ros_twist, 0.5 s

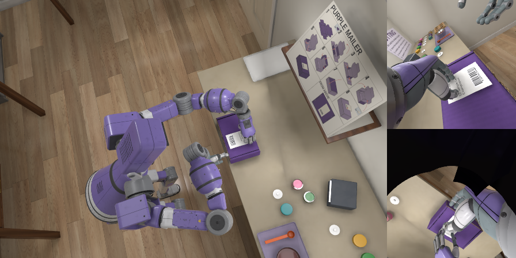R 460 -39 183, 85 4 -53, -53 -2 -85, 50, tips 15 14 124, 21 80 125, 3 80 126, -12 80 122. L 598 58 89, -6 -1 -100, -6 100 -1, 30, tips 15 -25 124, 21 -70 125, 5 -69 124, -13 -73 121. Base. Camera 436 -417 1599, -4 37 -93, 95 -28 -15

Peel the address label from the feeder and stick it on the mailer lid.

right_twist: {linear: {x: 0.052, y: -0.210, z: 0.040}, angular: {x: 0.00, y: -0.08, z: 0.11}}
right_gripper: {position: 0.050}
right_thumb: {thumb_x: 0.000, thumb_y: 0.000, thumb_z: 0.000}
right_index: {index_x: 0.000, index_y: 0.000, index_z: 0.000}
right_middle: {middle_x: 0.000, middle_y: 0.000, middle_z: 0.000}
right_ring: {ring_x: 0.000, ring_y: 0.000, ring_z: 0.000}
left_twist: {linear: {x: 0.000, y: 0.000, z: 0.000}, angular: {x: 0.00, y: 0.00, z: 0.00}}
left_gripper: {position: 0.035}
left_thumb: {thumb_x: 0.000, thumb_y: 0.000, thumb_z: 0.000}
left_index: {index_x: 0.000, index_y: 0.000, index_z: 0.000}
left_middle: {middle_x: 0.000, middle_y: 0.000, middle_z: 0.000}
left_ring: {ring_x: 0.000, ring_y: 0.000, ring_z: 0.000}
cmd_vel: {linear: {x: 0.000, y: 0.000}, angular: {z: 0.000}}
